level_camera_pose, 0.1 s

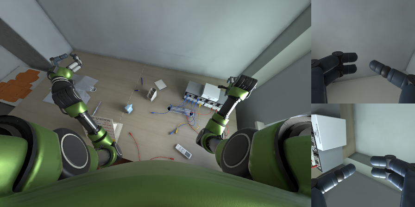R 519 591 465, 36 54 77, 7 -83 55, 25, tips 0 -22 129, 12 20 130, -12 21 130. L -422 341 454, 9 -13 99, -99 -11 8, 20, tips 0 19 129, 12 -18 130, -12 -18 130. Base. Head 0 62. Camera 1805, 0 88 47, 100 0 0
R630648366536554577507417555025t500500500i500500500m500500500 L394585364509487599401489508020t500500500i500500500m500500500 B500500500 E500500

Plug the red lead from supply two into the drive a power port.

R632667361534568565523427564025t500499500
